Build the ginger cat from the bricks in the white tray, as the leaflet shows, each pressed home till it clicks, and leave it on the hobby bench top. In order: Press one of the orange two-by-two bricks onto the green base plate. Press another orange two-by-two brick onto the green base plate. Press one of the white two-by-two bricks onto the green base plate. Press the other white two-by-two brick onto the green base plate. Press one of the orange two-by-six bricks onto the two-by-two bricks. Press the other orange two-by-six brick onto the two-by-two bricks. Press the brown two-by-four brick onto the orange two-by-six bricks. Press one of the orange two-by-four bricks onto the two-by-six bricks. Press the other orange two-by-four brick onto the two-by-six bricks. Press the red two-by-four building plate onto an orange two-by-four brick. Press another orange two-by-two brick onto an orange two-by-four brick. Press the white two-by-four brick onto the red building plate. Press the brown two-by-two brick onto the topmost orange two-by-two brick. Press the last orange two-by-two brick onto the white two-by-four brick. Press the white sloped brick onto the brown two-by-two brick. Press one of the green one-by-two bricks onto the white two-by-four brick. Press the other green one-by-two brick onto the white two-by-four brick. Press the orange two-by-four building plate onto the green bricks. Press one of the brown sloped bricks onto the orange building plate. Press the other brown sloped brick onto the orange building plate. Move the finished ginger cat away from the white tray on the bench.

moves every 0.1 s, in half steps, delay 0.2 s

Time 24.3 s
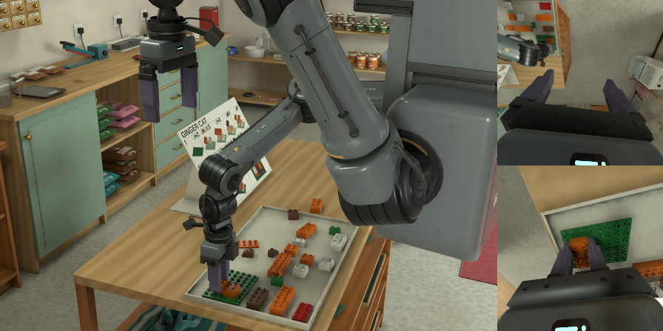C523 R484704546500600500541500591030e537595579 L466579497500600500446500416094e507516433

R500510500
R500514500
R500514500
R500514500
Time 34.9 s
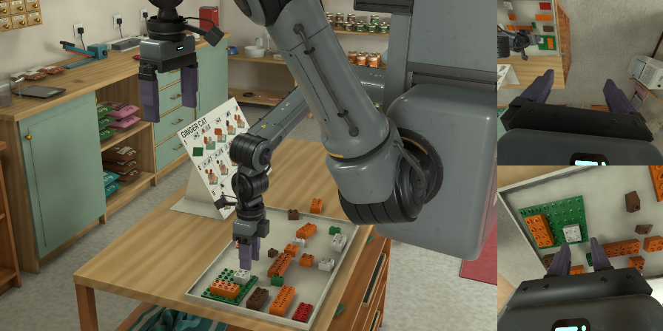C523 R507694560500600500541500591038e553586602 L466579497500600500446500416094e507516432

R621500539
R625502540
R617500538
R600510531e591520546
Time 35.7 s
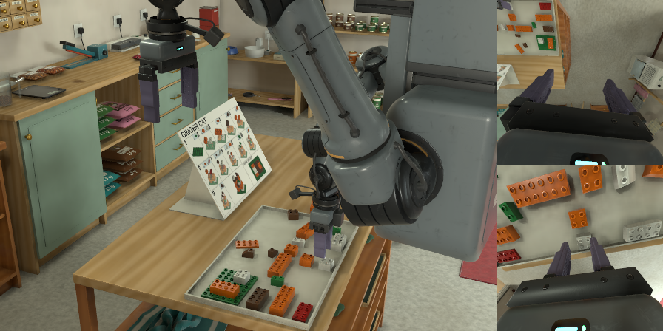C523 R551698574499600500542500591038e588589625 L466579497500600500446500416094e507516433

hold
R500500500
hold
hold
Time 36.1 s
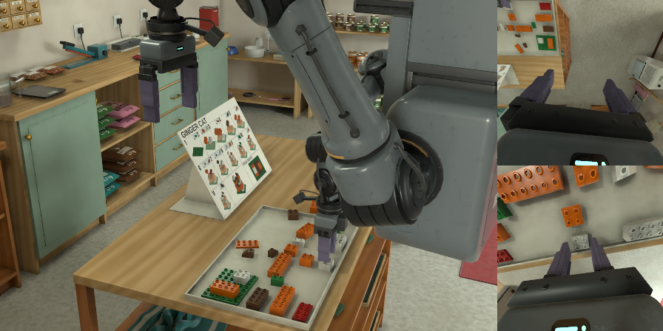C523 R552700574500600500542500591038e588590625 L466579497500600500446500416094e507516433

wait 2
R500506502
R500512502e506518501
R500522500e510534502
R502528500e504530499
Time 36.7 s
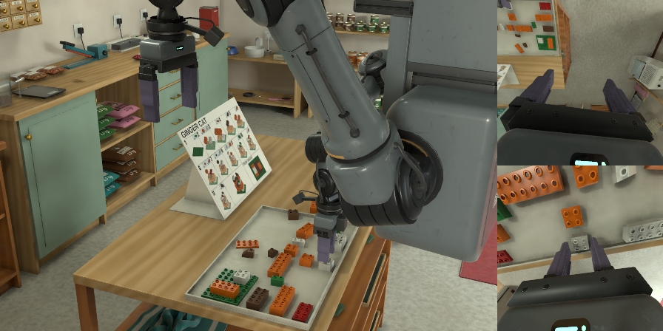C523 R552701574500600500542500591038e589592625 L466579497500600500446500416094e507516433

R500524500e497520495
R500516502
R500508500
R500502500
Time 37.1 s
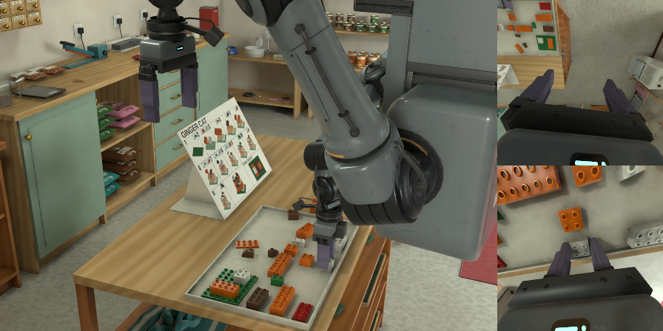C523 R552706574500600500542500591038e589597625 L466579497500600500446500416094e507516433

hold
R500500500500500500462
hold
hold
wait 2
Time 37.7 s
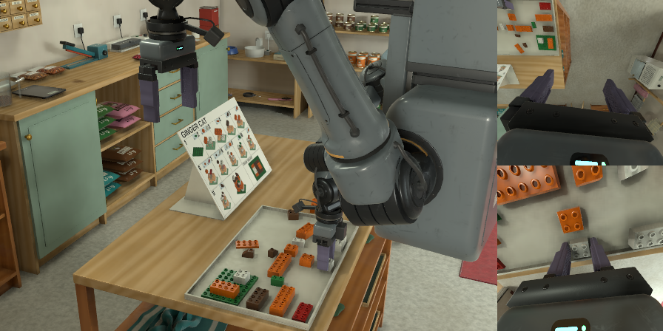C523 R552706574500600500542500591031e589597625 L466579497500600500446500416094e507516433

hold
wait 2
R500486500
R498470500
R484454497
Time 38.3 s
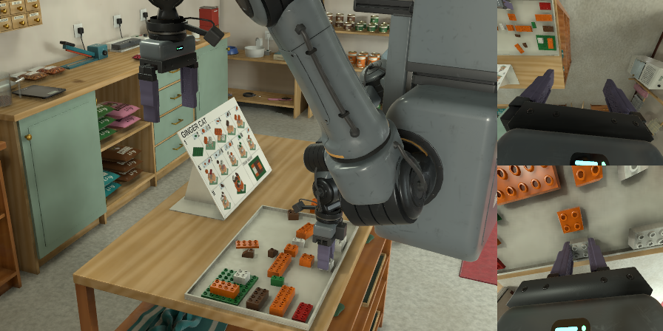C523 R552705574500600500542500591030e589596625 L466579497500600500446500416094e507516433

R465448492
R436464485
R410484480
R391496475
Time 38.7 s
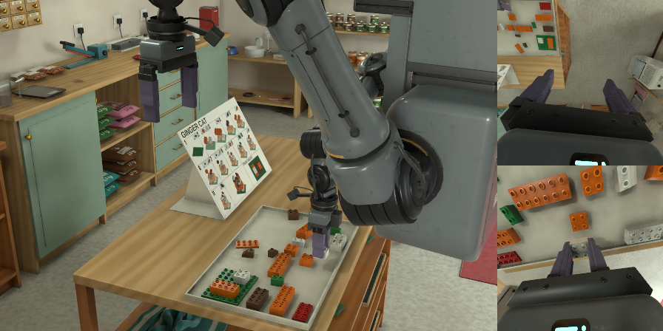C523 R541695572500600500542500591030e584591623 L466579497500600500446500416094e507516433

R385500474e409498450
R381500471
R381498473
R385500472500498500500
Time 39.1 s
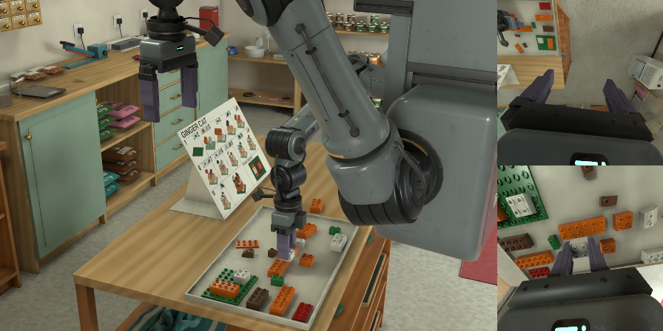C523 R518695567500600500542500591030e564591613 L466579497500600500446500416094e507516433

R389500475
R406500478
R430502484
R459508491
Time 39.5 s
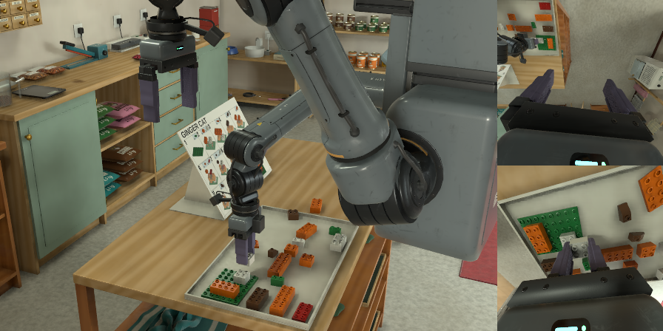C523 R493695561501600500541500591030e549593598 L466579497500600500446500416094e507516433

R484514497
R496510501
hold
hold
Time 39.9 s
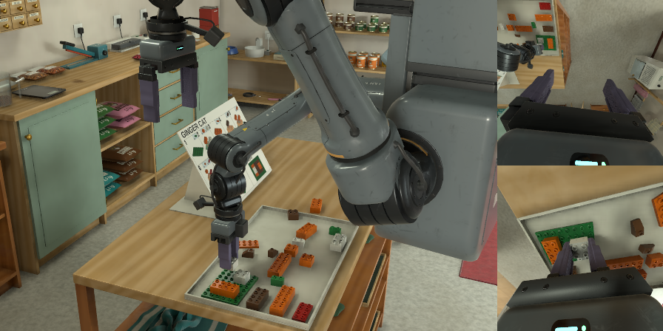C523 R489697560500600500541500591030e546595593 L466579497500600500446500416094e507516433

hold
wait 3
R500510500
R502518500
R504522499
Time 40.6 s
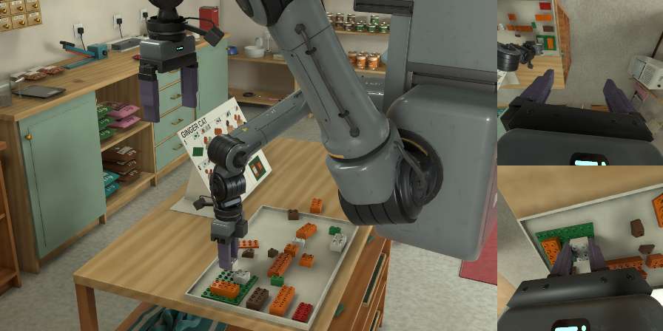C523 R489698560500600500541500591030e545595593 L466579497500600500446500416094e507516433

R502520498
R500516498
R500512500
R500510500
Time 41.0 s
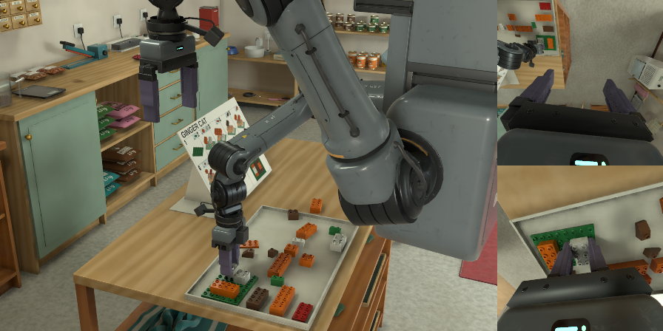C523 R490703560500600500541500591030e545598593 L466579497500600500446500416094e507516433

R500508500
R500508500
R500508500
R500510500
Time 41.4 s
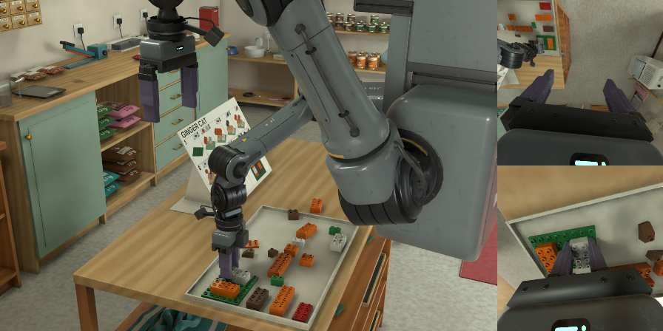C523 R490704560500600500541500591030e545599592 L466579497500600500446500416094e507516433

R500514500
R500514500
R502514500
hold
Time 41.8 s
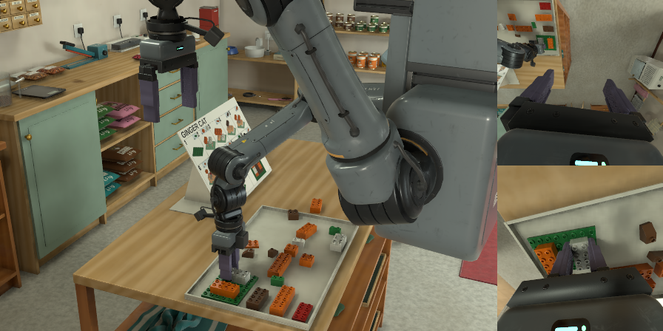C523 R489705560500600500541500591030e545599592 L466579497500600500446500416094e507516433

R502516500
hold
hold
R500508500
R500502500500500500510
R500500500500500500508
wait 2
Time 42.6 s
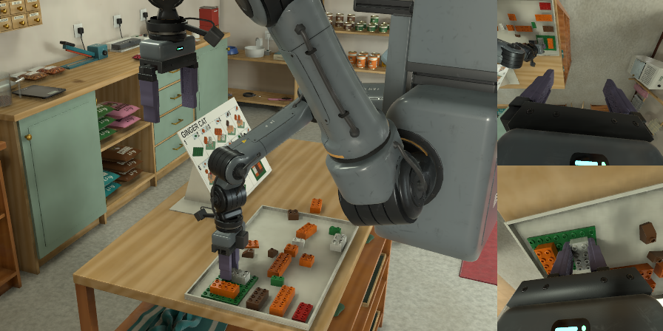C523 R489705560500600500541500591030e545599592 L466579497500600500446500416094e507516433

hold
hold
hold
hold
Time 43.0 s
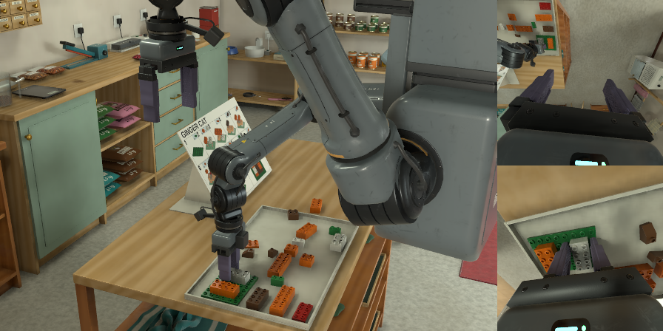C523 R489705560500600500541500591038e545599592 L466579497500600500446500416094e507516433

R500484500
R502468498
R514454488e506466513
R533452473
R559468453500498500500
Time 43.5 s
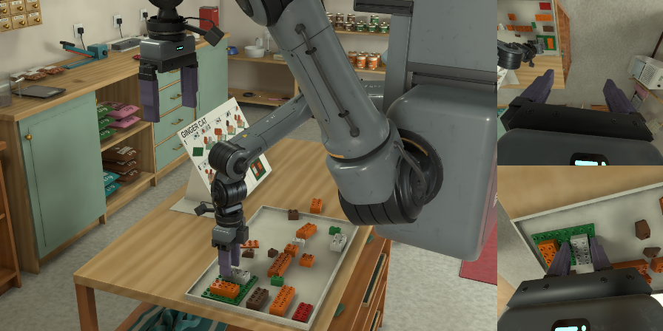C523 R491698559500600500541500591038e546595594 L466579497500600500446500416094e507516433

R580488435500496500540
R592498425500496500540
R592502425500496500540
R580512437500498498540e493512491
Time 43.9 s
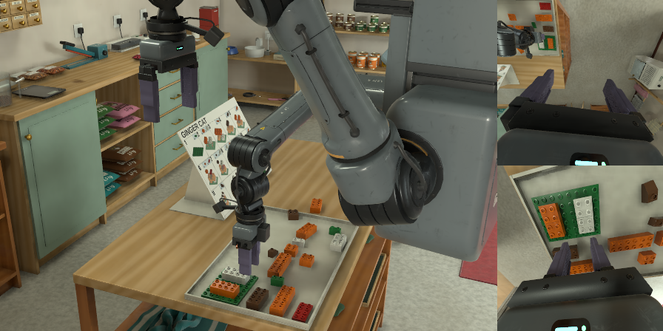C523 R510694544499600500539500592038e549593598 L466579497500600500446500416094e507516433

R561522450500498498540
R536526470498498500539
R517526487
R504514499
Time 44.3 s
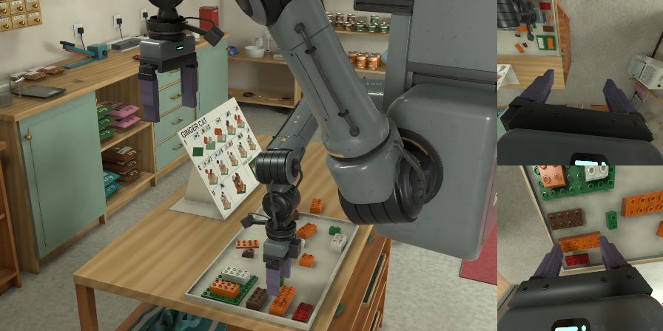C523 R521699535500600500537500593079e547597595 L466579497500600500446500416094e507516432

R500504498
hold
hold
R500500500
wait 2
R500508500
R502514500
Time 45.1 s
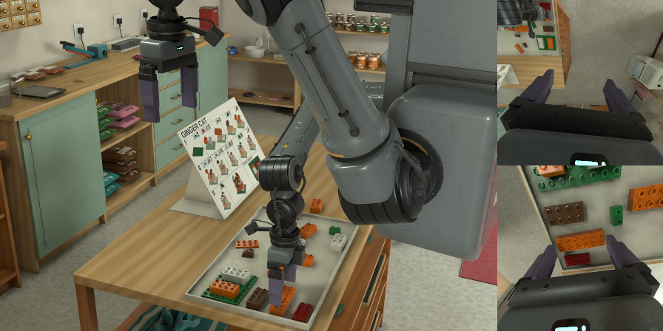C523 R521700534500600499537501593094e547599595 L466579497500600500446500416094e507516432

R502516500
R500516500
hold
hold
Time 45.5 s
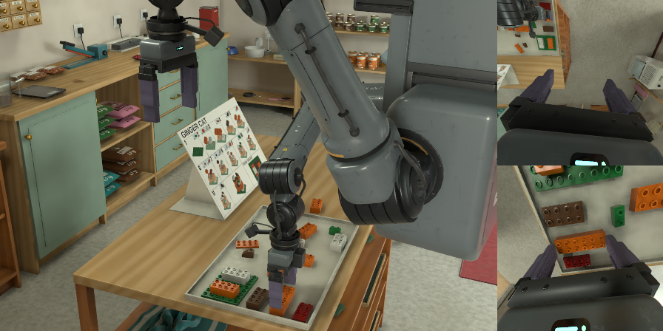C523 R521703534500600499537501593094e547601595 L466579497500600500446500416094e507516432

R500500500502500500460
R500500500500500500460
R500500500500500500460
hold
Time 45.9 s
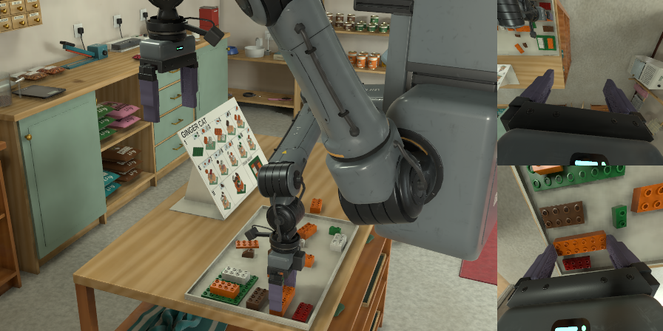C523 R521703534500600500537500593094e547601595 L466579497500600500446500416094e507516432

R500500498500500500490
R500500500500500500490
R500500500500500500490
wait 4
R498484502
R491466507
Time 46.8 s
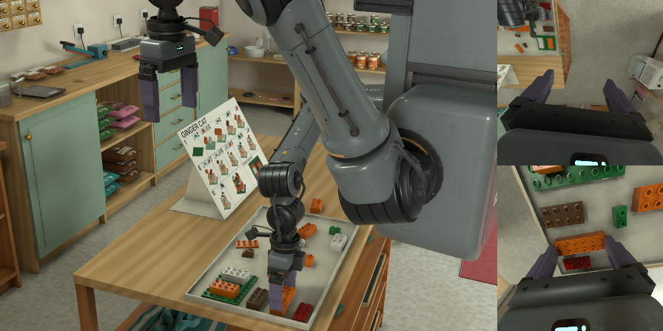C523 R521703534500600500537500593088e547601595 L466579497500600500446500416094e507516432

R469440517500502498500
R444424529
R419436545500504500500
R406466553e495468493
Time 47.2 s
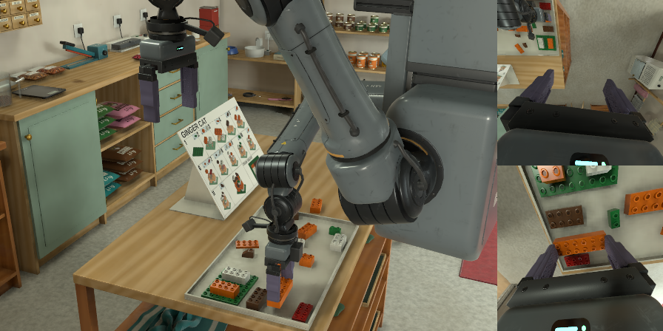C523 R517693537500600500538500592088e548593596 L466579497500600500446500416094e507516432

R413502548500504500500e484490485
R431530537
R460538521
R482530509
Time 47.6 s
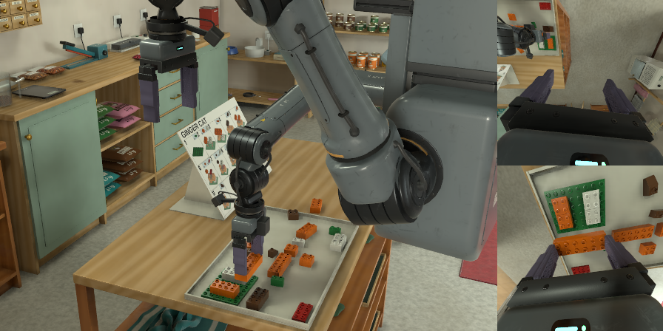C523 R498689547501600500541500591088e545591593 L466579497500600500446500416094e507516433

R495516503
hold
hold
hold
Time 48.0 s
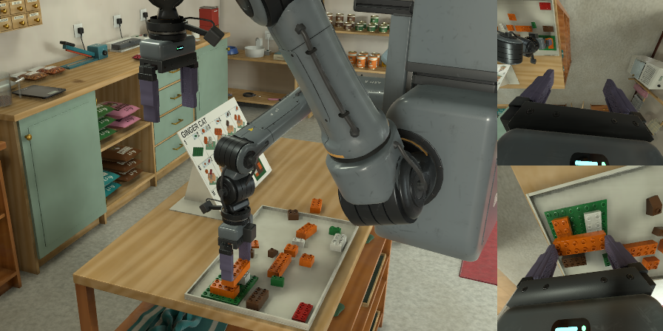C523 R494694549500600500541500591088e544593592 L466579497500600500446500416094e507516433

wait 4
R500506500
R500510498
R502510498
R500508500
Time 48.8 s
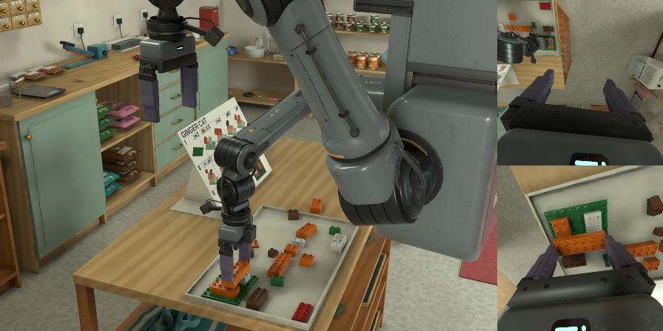C523 R494695549500600500541500591088e544594592 L466579497500600500446500416094e507516433

R500510502
R500512500
R500516500
R502520500
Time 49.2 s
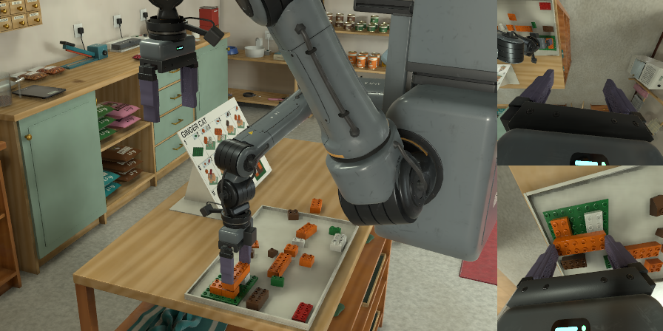C523 R494696549500600500541500591088e544594592 L466579497500600500446500416094e507516433

R502522500
R502522500
R502522500
hold
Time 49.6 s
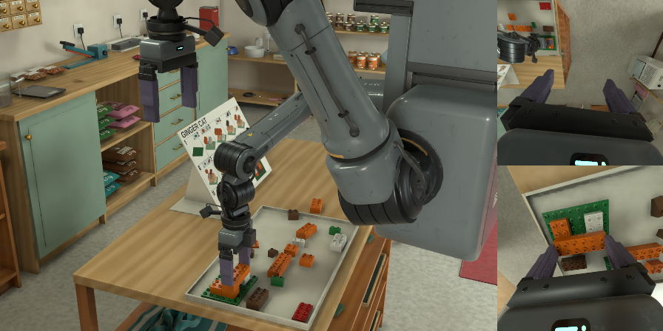C523 R494697549500600500541500591088e544595591 L466579497500600500446500416094e507516433

hold
R502510500
R500502500500500500510
R500500500
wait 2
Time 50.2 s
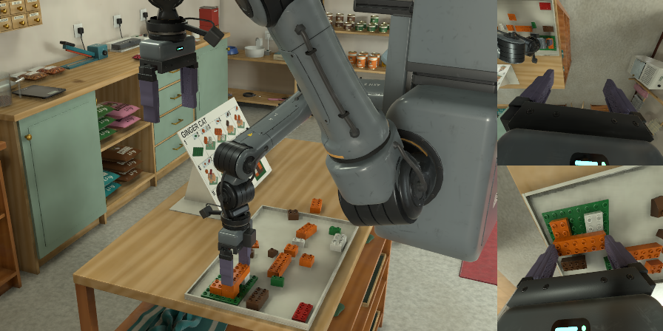C523 R494697549500600500541500591088e544595591 L466579497500600500446500416094e507516433

hold
hold
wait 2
R500488500
R504476503
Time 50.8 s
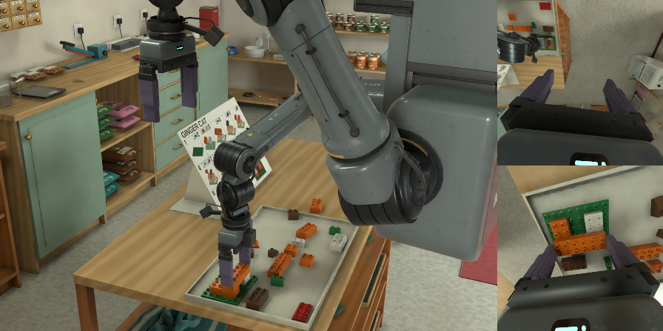C523 R494697549500600500541500591094e544595591 L466579497500600500446500416094e507516433

R516476515
R532484528
R553492546
R571498559
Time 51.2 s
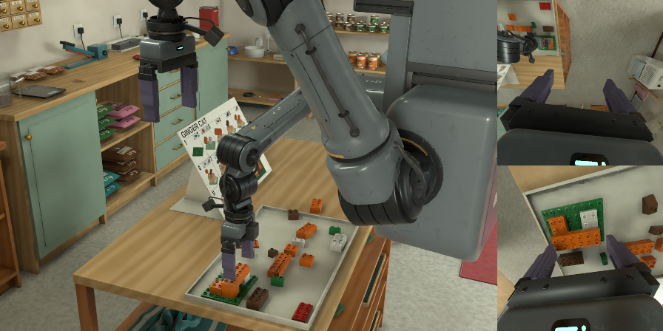C523 R497692553500600500541500591094e547592596 L466579497500600500446500416094e507516433

R580504567e569490569
R580508567500498500500e570490565
R567520556e563504549
R550534541e545516532
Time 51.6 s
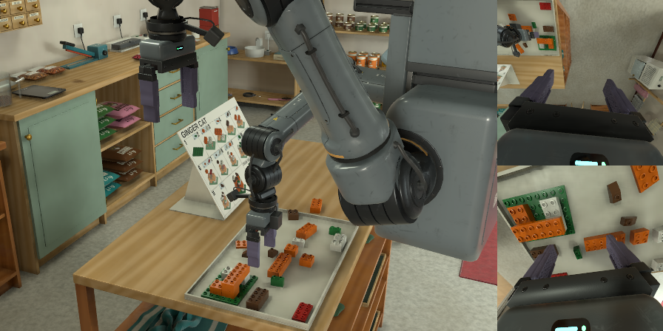C523 R514693566500600500540500592094e562590611 L466579497500600500446500416094e507516432

R527534521e520514514
R512524510
R504512503
hold
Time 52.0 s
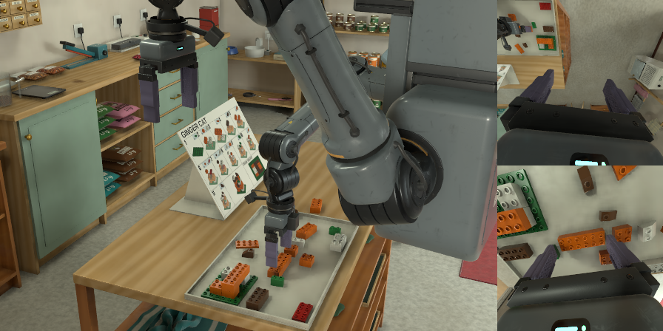C523 R521699572500600500540500592094e568593615 L466579497500600500446500416094e507516433

hold
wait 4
R500506502
R500514502
R500518500
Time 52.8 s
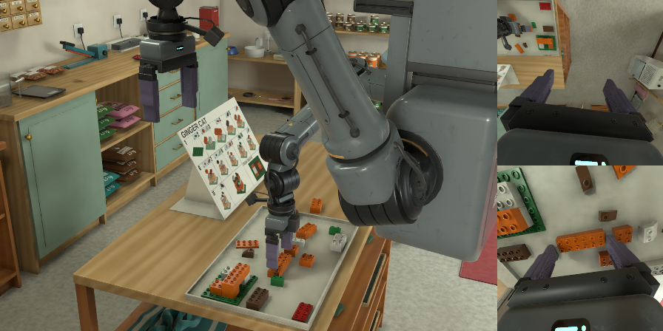C523 R521700572500600500540500592094e568593615 L466579497500600500446500416094e507516433

R500514500
R500508500
hold
hold
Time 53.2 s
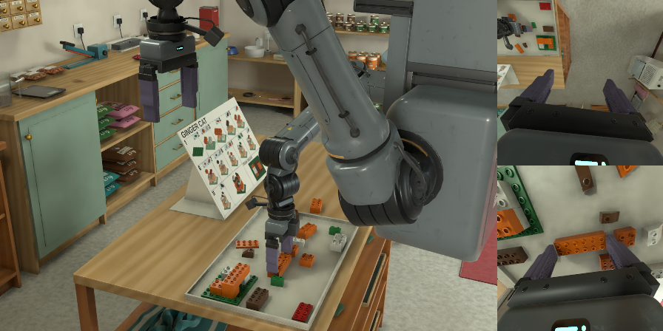C523 R522703573500600500540500592094e568595615 L466579497500600500446500416094e507516433

R498500500500500500460
R500500500500498500460
R500500500500498500460
R500500502500500500500
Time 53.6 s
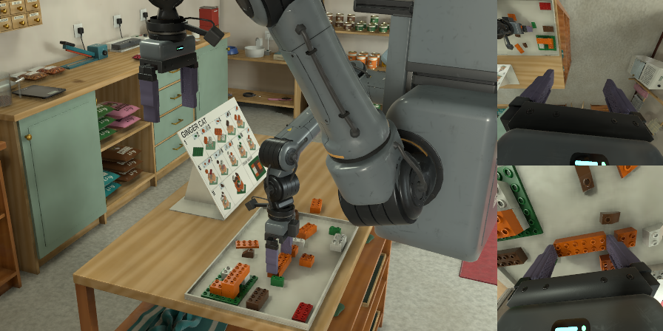C523 R521703572500600500539500592094e568595615 L466579497500600500446500416094e507516433

R500500500500500500460
R500500500500500500490
R500500500500500500490
R500500500500500500490
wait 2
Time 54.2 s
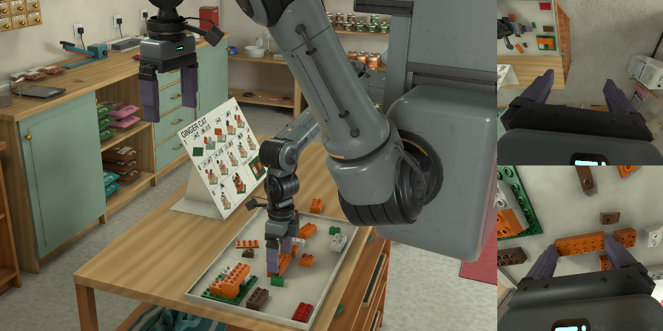C523 R521703573500600500539500592088e568595615 L466579497500600500446500416094e507516433

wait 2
R498486500
R492468497
R474440487
R454420474
R428418459500502500500
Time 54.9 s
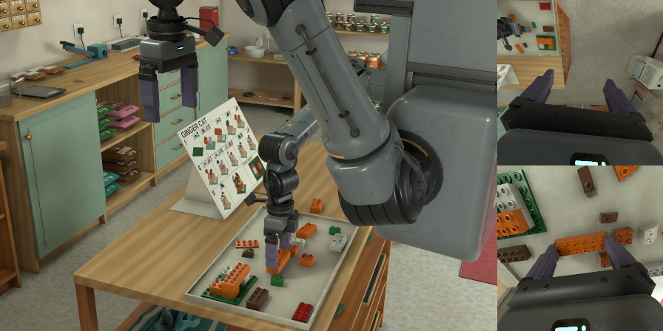C523 R517694571500600500539500592088e567592614 L466579497500600500446500416094e507516433

R407432450
R398460444e425478430
R400488444e424494420
R419520454
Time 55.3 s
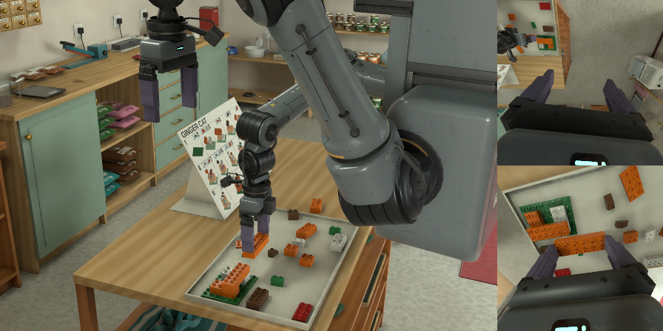C523 R497682560500600500540500592088e553584603 L466579497500600500446500416094e507516433

R439538465500502500500
R467536482
R485526493
R496514501
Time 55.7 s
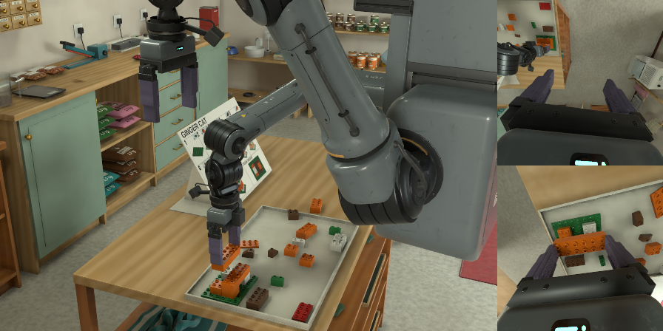C523 R486688553501600500541500591088e543589589 L466579497500600500446500416094e507516433

R500506500
hold
hold
hold
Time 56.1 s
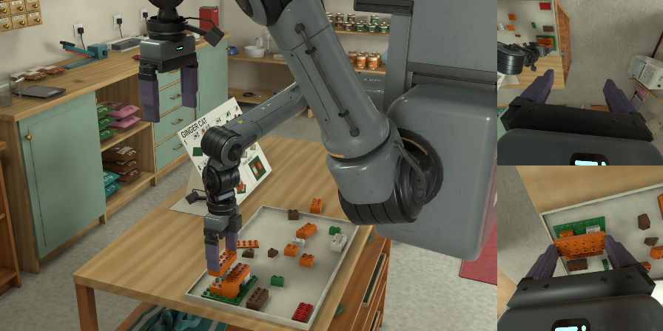C523 R486689553500600500541500591088e542590589 L466579497500600500446500416094e507516432

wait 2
R500510500
R502518500
R504522499500498500500
R504520499
R502518498
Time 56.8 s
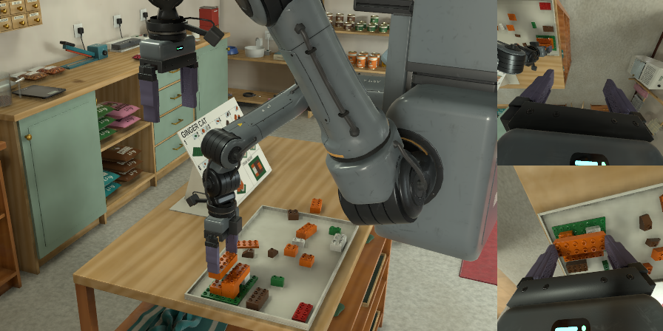C523 R486692553500600500541500591088e542592588 L466579497500600500446500416094e507516432

R500512498
R500508500
R500508500
R500510500
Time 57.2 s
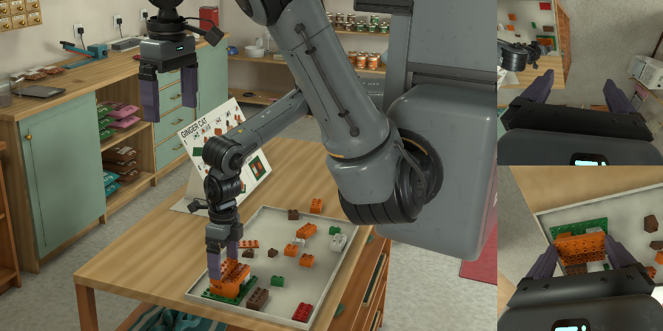C523 R486695553500600500540500592088e542594588 L466579497500600500446500416094e507516432

R500510500
R500514500
R500518500
R502522500
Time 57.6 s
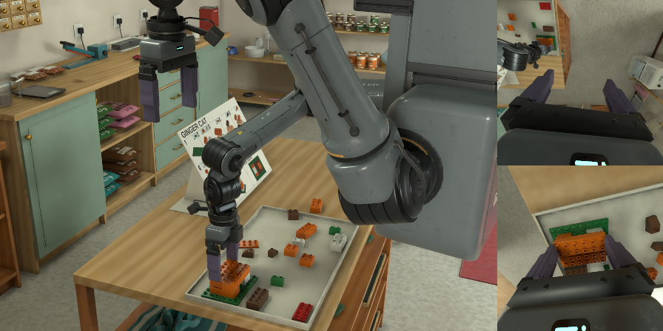C523 R486696553501600500540500592088e542594588 L466579497500600500446500416094e507516432

R502524500
R500522500
hold
hold
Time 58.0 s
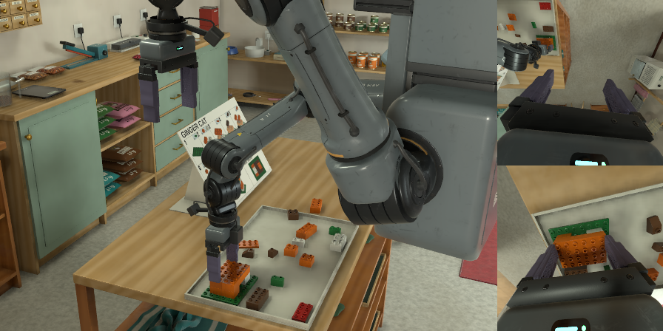C523 R486697553501600500540500592088e542595588 L466579497500600500446500416094e507516432

R500512500
R500502500500500500510
R500500500
hold
hold
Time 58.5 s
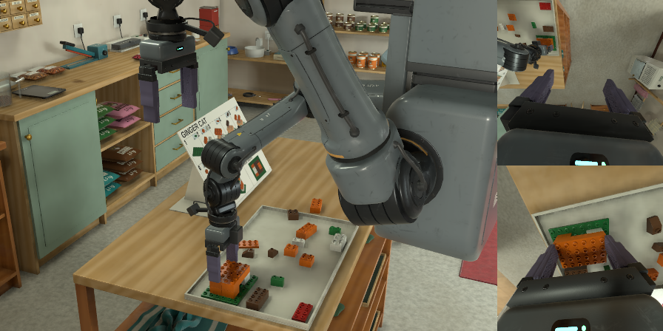C523 R486697553501600500540500592088e542595588 L466579497500600500446500416094e507516432

hold
hold
R502486498500496502500
R505474497500490502500
R509476493500478500500
